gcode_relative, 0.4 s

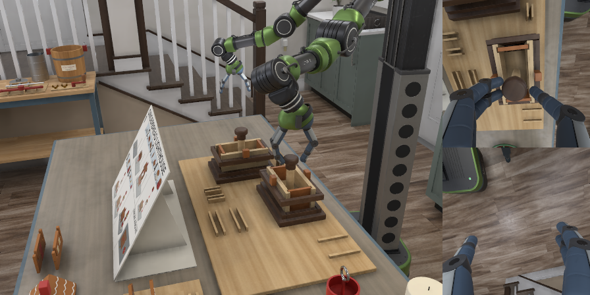R 569 -398 -15, 0 0 -100, 100 0 0, 126, tips 0 -75 146, 12 74 147, -12 74 147. L 477 723 162, 4 0 -100, -100 -1 -4, 43, tips 0 31 145, 12 -29 147, -12 -29 147. Base. Camera 680 1739 699, -1 -90 -44, -100 3 -4

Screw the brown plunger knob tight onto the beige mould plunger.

T2 G91 G1 X0.9 Y0.3 Z0.5 A-0.1 B0.1 C-2.4 S33.6
T2 M100 (thumb) 0.0 -5.2 0.0
T2 M100 (index) 0.0 5.5 0.0
T2 M100 (middle) 0.0 4.2 0.0
